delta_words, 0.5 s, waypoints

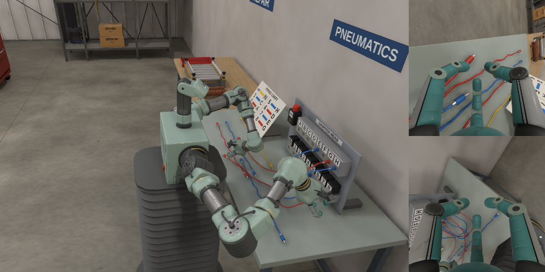R 442 784 816, 60 79 13, -77 61 -16, 32, tips 0 -24 146, 21 12 147, -20 12 147. L 198 1037 1532, -45 63 63, -37 -77 52, 31, tips 0 24 147, 20 -11 147, -20 -11 147. Base. Camera 1112, 2 52 85, 100 -4 0

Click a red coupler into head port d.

R right 0 close 1t500500501i500500500m500500500 L left 25 down 48 away 33 ccw 1 open 1t500500500i499500500m501501500 B500500500
